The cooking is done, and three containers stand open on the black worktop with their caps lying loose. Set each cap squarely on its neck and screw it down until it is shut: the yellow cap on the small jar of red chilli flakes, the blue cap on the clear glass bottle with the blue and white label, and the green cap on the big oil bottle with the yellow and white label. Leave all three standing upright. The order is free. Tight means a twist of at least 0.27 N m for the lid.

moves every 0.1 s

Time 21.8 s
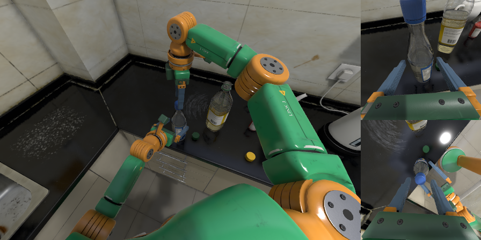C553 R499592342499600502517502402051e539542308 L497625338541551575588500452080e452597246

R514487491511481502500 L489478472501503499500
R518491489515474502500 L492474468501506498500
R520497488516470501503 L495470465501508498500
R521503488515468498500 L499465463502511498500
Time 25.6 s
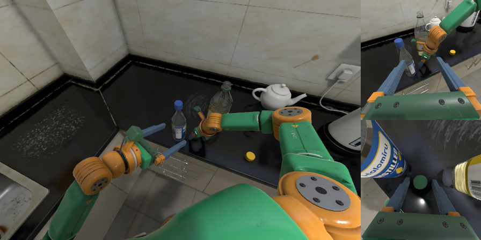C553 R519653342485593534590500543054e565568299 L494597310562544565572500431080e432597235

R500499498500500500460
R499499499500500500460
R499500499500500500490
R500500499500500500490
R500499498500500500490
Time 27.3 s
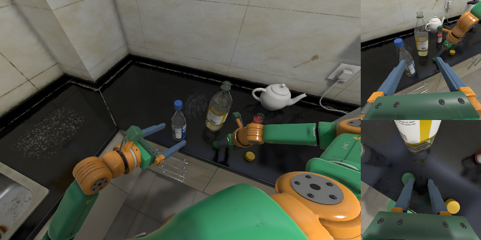C553 R554648329496593537600501509036e585557283 L494597310562544565572500431080e432597235

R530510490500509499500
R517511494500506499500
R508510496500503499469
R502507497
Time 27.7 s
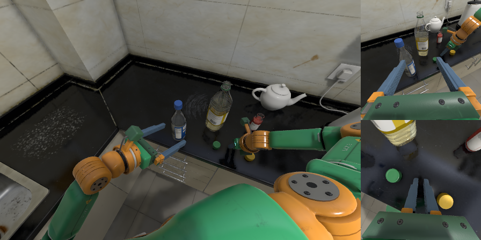C553 R560652327499593538600500502003e586557281 L494597310562544565572500431080e432597235

hold
R500500499
R500499499
R500499499500500500509
R498497498
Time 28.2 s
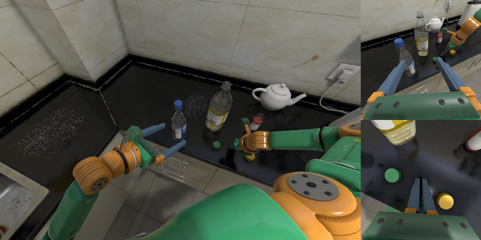C553 R561652326499593537600500502008e586557281 L494597310562544565572500431080e432597235

R495492497500500500525
R487486496499500500500
R478482495498500500522
R471482495498500500500
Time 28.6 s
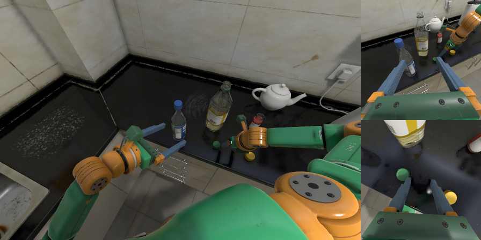C553 R554646325500593536600500502051e586556281 L494597310562544565572500431080e432597235

R467486495498500500507
R471491497
R479496498
R488499498
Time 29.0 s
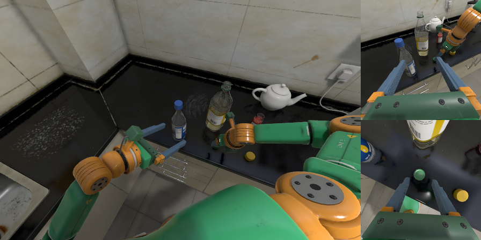C553 R543643325500594535600500501058e583559285 L494597310562544565572500431080e432597235

hold
hold
hold
R499501499
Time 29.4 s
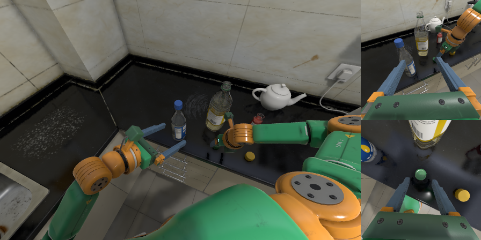C553 R543643325499594535600500501058e583559286 L494597310562544565572500431080e432597235

R499503501
R499507503
R499512505
R499516507500499500500
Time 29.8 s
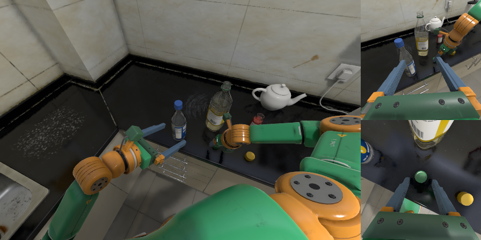C553 R542647327499594535600500502058e581561287 L494597310562544565572500431080e432597235

R499517507
R500515506500500500500
R500510504
R499505501
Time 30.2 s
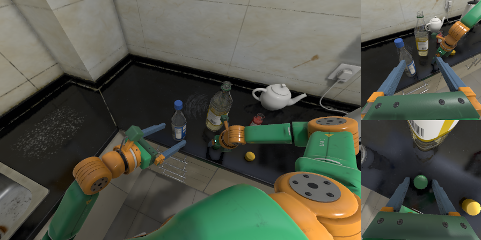C553 R542653329499594534600500502058e579564289 L494597310562544565572500431080e432597235

R499502499
hold
hold
R500500499500500500460
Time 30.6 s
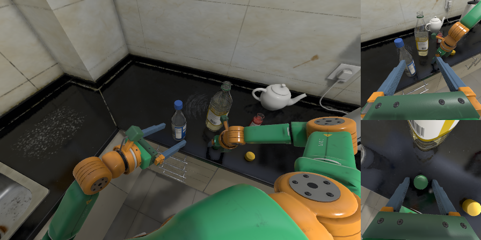C553 R542653329500594534600500502056e578565289 L494597310562544565572500431080e432597235

R500500499500500500460
R499500499500500500460
R498500499500500500490
R498500499500500501490
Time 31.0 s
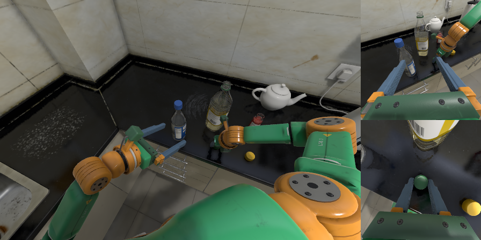C553 R542653329500594534600500502036e578565290 L494597310562544565572500431080e432597235

R499500499500500501490
hold
R500497499
R501494499
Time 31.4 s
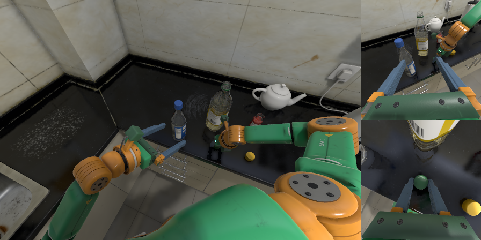C553 R542653329499594534600500502036e579564289 L494597310562544565572500431080e432597235

R507491497
R515489495
R524491495
R530495495
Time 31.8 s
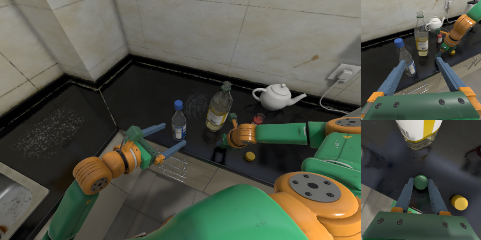C553 R550649328499594534600501502036e583560285 L494597310562543565572500431080e432597235

R529501495
R524506496
R515509498
R507509498
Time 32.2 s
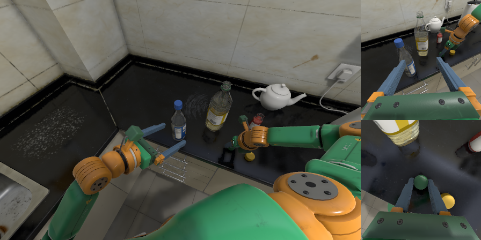C553 R559651327499594534600500503036e585557282 L494597310562544565572500431080e432597235

R502507499
R500504499
hold
hold
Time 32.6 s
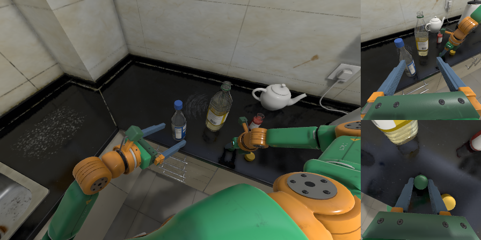C553 R559653327499594534600500503036e585558282 L494597310562544565572500431080e432597235

R499499498501500500522
hold
hold
hold
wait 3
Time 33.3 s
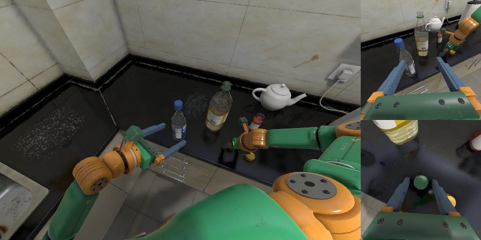C553 R559653327499594534600500503058e585558282 L494597310562544565572500431080e432597235

R500497498
R500492497
R499485496
R498477496
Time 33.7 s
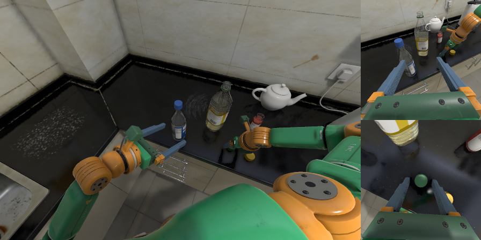C553 R559648326499594534600500502058e586556281 L494597310562544565572500431080e432597235

R497466499
R496457502500501500500
R495450506
R494447509501501500503
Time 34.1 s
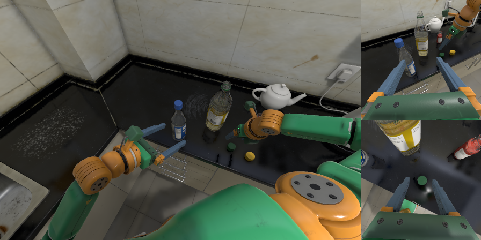C553 R558629328500594534600500501058e589549275 L494597310562544565572500431080e432597235

R493445511
R492445512
R491446514501500499500
R490447517501501499500
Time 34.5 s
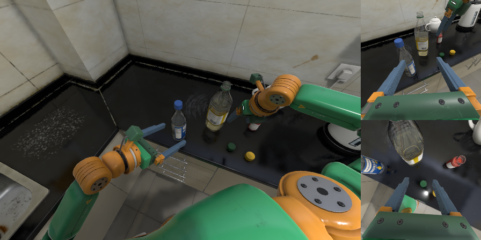C553 R554606334501593535600499499061e590547274 L494597310562544565572500431080e432597236

R488448520501501500500
R487450522501501500500
R485455525502501500500e478502535 Le501500501
R484461528502501500503
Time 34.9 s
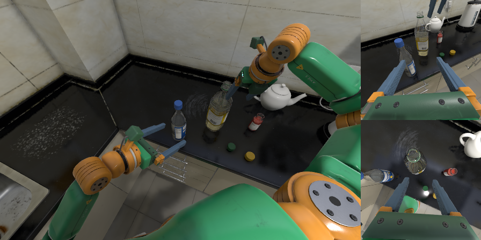C553 R550588342501593536600500498061e583550287 L494597310562544565572500431080e432597235

R485470529502501500500
R486481527
R489490521502501500500
R493495514
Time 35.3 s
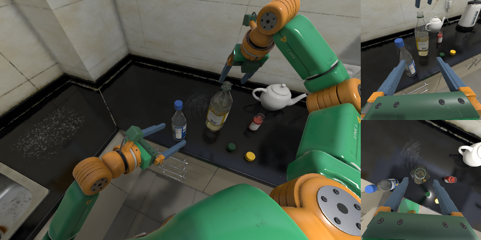C553 R544579354501593536600500496064e573548297 L494597310562544565572500431080e433597235

R496498507
hold
hold
R500499498
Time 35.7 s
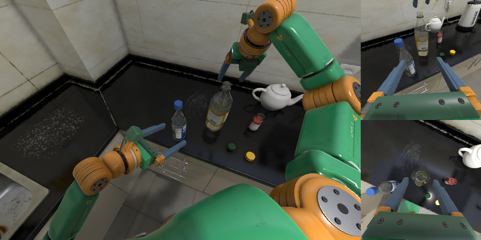C553 R543579356502593537600500496064e571547298 L494597310562544565572500431080e432597235

R500500499
R499503500
R499507502500501500500
R500513504
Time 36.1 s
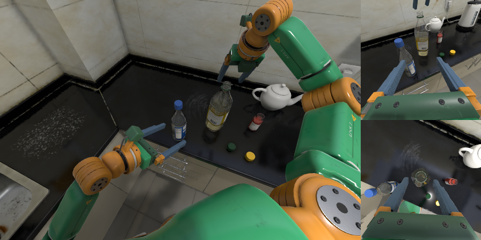C553 R543580356502593537600500496064e571548298 L494597310562544565572500431080e432597235

R500517506
R500517506
R500514505
R500509503
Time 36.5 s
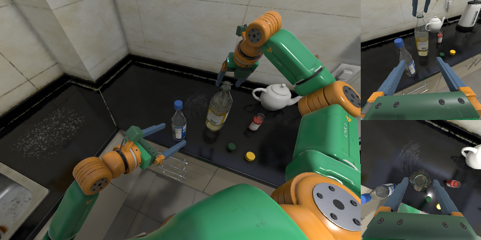C553 R544588359502593537600500495064e571550298 L494597310562544565572500431080e432597235

R499505500
R499502499
hold
hold
R500499498501500500460
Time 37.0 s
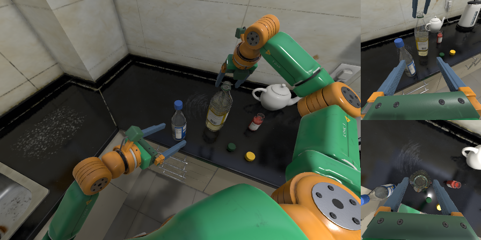C553 R544589360502593537600500495064e571551298 L494597310562544565572500431080e432597235

R499499498501500500460
R499500499500500500460
R499500499500500500461
hold
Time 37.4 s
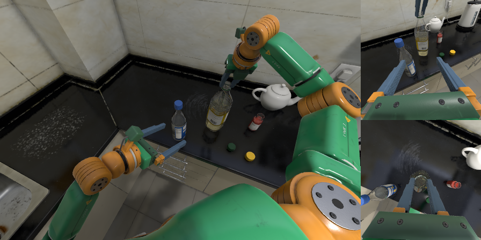C553 R544589360502593538600500495031e572551298 L494597310562543565572500431080e433597235

hold
hold
hold
R500499499
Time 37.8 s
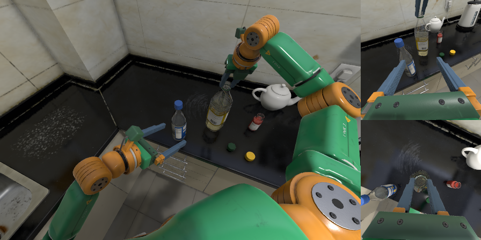C553 R544589360502593538600500495031e572551298 L494597310562544565572500431080e433597235

R500497499
R499494498
R496489494
R493484489501498500500
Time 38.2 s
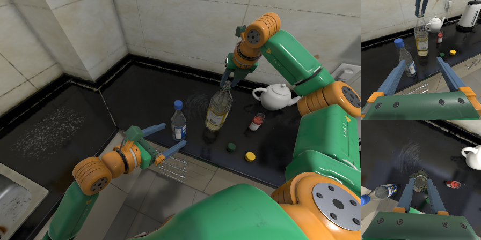C553 R543588359502593537600500495031e571550297 L494597310562544565572500431080e432597234

R487484481501496500500
R482485474500495500500
R477490467500493501500
R475496464500492500500
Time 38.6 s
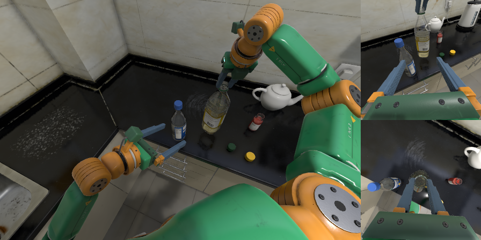C553 R536583350499593538600500503031e572549297 L494597310562544565572500431080e432597234

R477502465499492500500
R480506469499493500500
R485509477500495500500
R491510485500497500500
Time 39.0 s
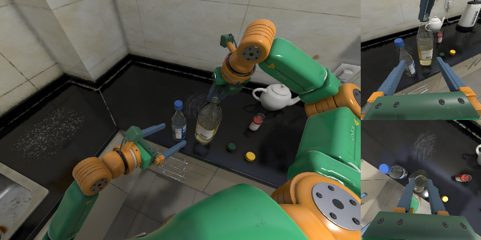C553 R528585338495593538599500512031e574550296 L494597310562544565572500431080e432597235

R495509491
R498507495
R500503497500500499500
R500502498
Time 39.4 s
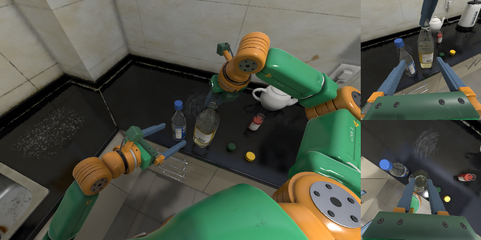C553 R527589337495592538599500514031e575551296 L494597310562543565572500431080e433597235

hold
hold
hold
hold
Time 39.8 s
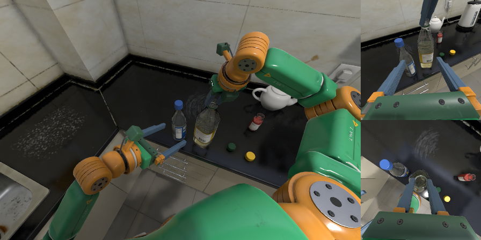C553 R527589337495592538599500514031e575551296 L495597310562543565572500431080e433597236

R501503499500500500533 L505499502
L510499506501500499500
R501502500 L519499511502501499500
R501499499 L527499516503501498500
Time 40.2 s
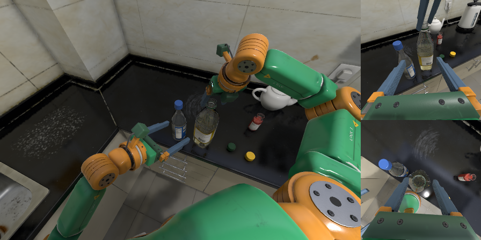C553 R527589337495593538599500514064e575552296 L499597313563542565572500430080e436598238

R500495497 L535498521503501497500
R500492495 L538498524504501496500
R501488493500497498500 L534498523504502496500
R504486492500494497500 L527498519503502497500
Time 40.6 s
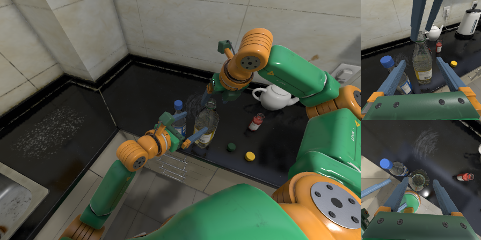C553 R527586336495593538599499515064e574551296 L514597323566536566570500429080e447597246

R507485492500488494500 L518498513502501497500
R511487492499482491500 L510498508502500498500
R516492493499475488500 L504499504
R519496494500470486500
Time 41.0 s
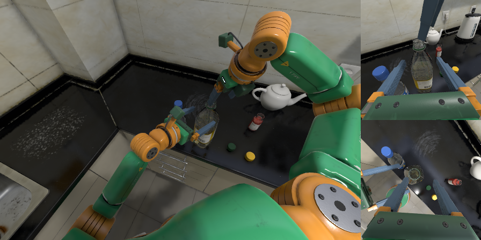C553 R532581333497593535591488540064e576549294 L519596328568533566570500428080e451595250

R521500495499467484500
R521503496498466484500
R519508496498466485500
R517514495497465486500
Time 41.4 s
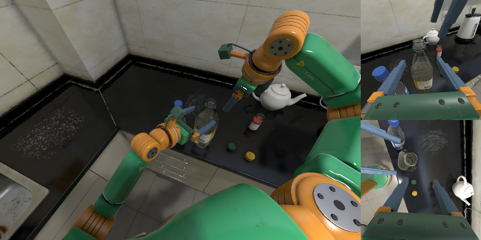C553 R541582332501595532556473578064e580549290 L519596328568533566570500428080e451595250

R516520495496465487500
R516524495496465488500
R515527495496464488500
R515527495496464489497
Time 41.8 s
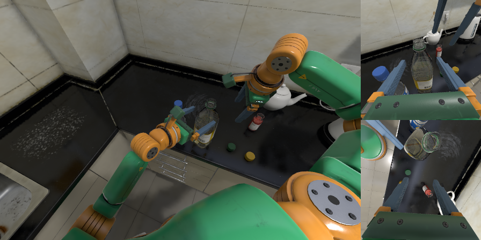C553 R548591331502596527511473596064e585549283 L519596328568533566570500428080e451595250

R515527495495464490500
R514527495495464491500
R513529495495464491500
R513531495495465492500
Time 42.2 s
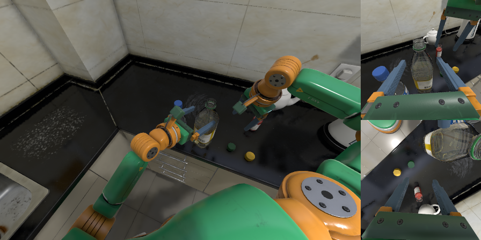C553 R555605329504598519451485586061e587549279 L519596328568533566570500428080e451595250

R510536495494466494500
R507541495494467496500
R504547496493468497500
R502550497493470498500
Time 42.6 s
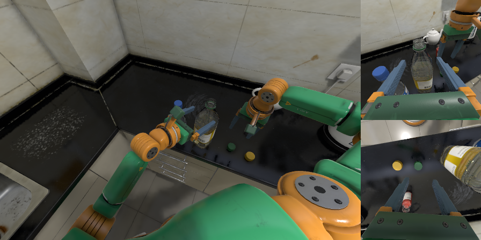C553 R559624327503599510415497553061e587552281 L519596328568533566570500428080e451595250

R500546497494474500500
R499539497495479501500
R499527498497486501500
R499516498498491500500e494505508
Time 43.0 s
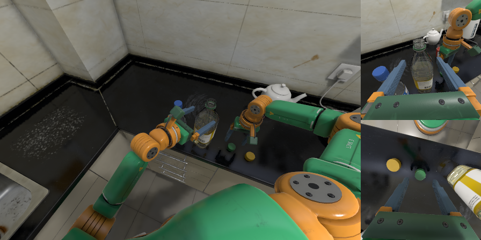C553 R559641326500600501403500524061e583558285 L519596328568533566570500428080e451595250

R499507499
R499501499
hold
hold
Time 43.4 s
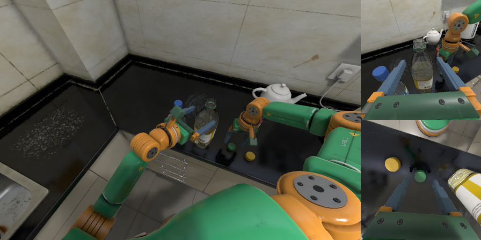C553 R559643326500600500402500520061e582558287 L519596328568533566570500428080e451595250

R500503499 L502501501
R500507499 L505502504
R500512498 L509504508501500499500
R500516498 L512507511
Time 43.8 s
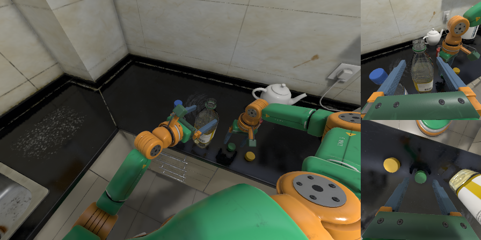C553 R559646326500600500402500520061e581559287 L522597331568532566570500428080e453594251

R501517498 L514508512
R500515498 L514507512e511489512
R500510499 L512506511e508488512
R500505499 L508504508e506489510
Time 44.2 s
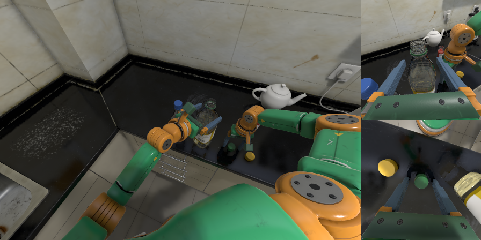C553 R560653326500600500402500520061e579562289 L528601336568532566570500428080e457590256

R499502499 L505503504e503492508
R499500498 L503501502e501494506
Le501496504
hold
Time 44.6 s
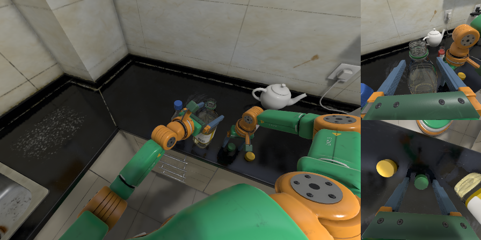C553 R560653326500600500402500520061e579562289 L529602338568532566570500428080e458588258

hold
R500499499500500500460
R499499499500500500460
R499499499501500500460
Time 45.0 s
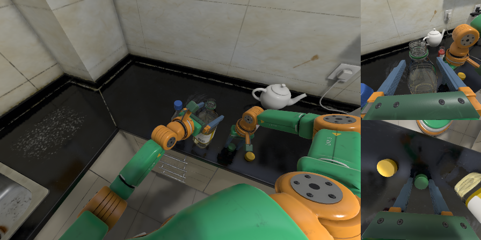C553 R560653326500600500402500520036e579562289 L529602338568532566570500428080e458588258

R499500498501500500490
R500500498500500500490
R500500498500500500490
hold
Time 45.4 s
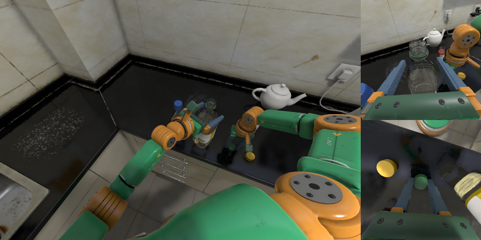C553 R560653326500600501402500520036e579562289 L529602338568532566570500428080e458588258

hold
L500499498500500500460
L500499498500500500460
L499500498500500500460
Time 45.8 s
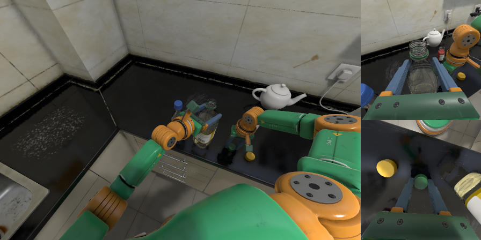C553 R560653326500600500402500520036e580562289 L530602338568532566570500428059e458588258

L499500498500500500460
R500499499 L500500498500500500490
R500496499 L500500498500500500490
R499492499500499500500 L499500498500500500490
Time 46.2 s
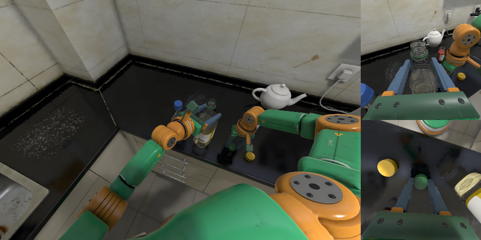C553 R560653326500600501402500520036e580562288 L530602338568532566570500428055e458588258

R499484498 L499500498500500500490
R499475499501499500500
R499465500503498499500
R498456501505497499500
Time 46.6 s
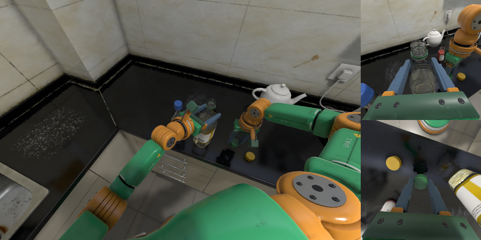C553 R560640326501600504402500517036e583557285 L529602338568532566570500428054e458588258

R498449502506496498500
R498446503507495497500
R496444504507495497500
R494445504506494498500
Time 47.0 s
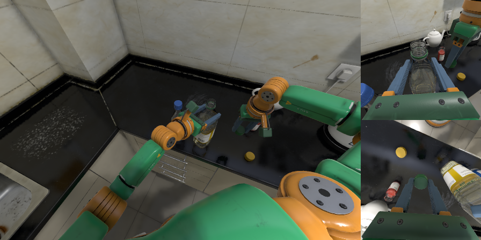C553 R558617329504599515401502511036e587551280 L529602338568531566570500428054e458588258

R489446504504493498500
R484447504501493499500
R478448505499492500500
R474451505497492500500
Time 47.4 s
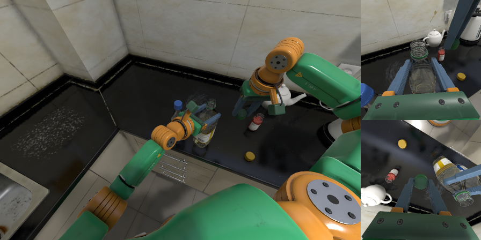C553 R551594331503599516400502501036e584550284 L529602338568532566570500428054e458588258

R469456505496492500500
R465463505495491501500e468486532 Le501499502
R461473505493491501500e467480527
R461482505493492501500e468479521
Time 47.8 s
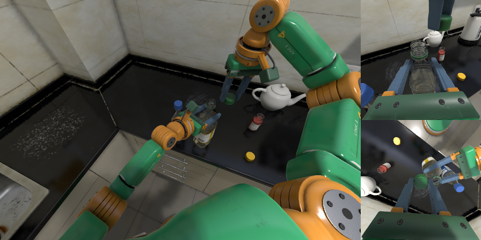C553 R538581333501600508401502490036e571545298 L529602338568532566570500428054e458588258

R466492504494494501500e472484515
R473499503496496501500e478490510
R483502502498498501500e487493505
R492502500499499501500
